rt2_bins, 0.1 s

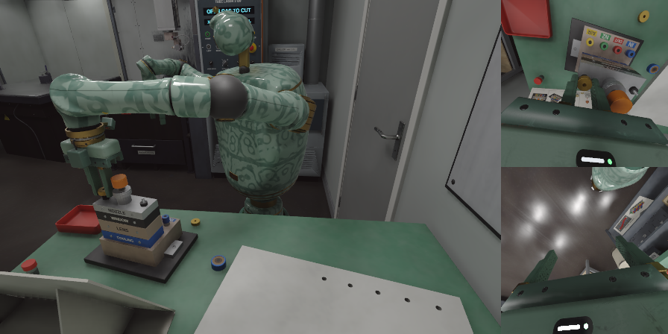R 294 -361 186, 0 0 -100, 0 100 0, 110. L 610 155 188, 0 0 -100, -60 80 0, 24. Base. Camera 659 780 497, -54 -72 -44, -79 61 -2

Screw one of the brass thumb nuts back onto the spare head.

0 128 128 128 128 128 128 0 128 128 128 128 128 128 255 128 128 128
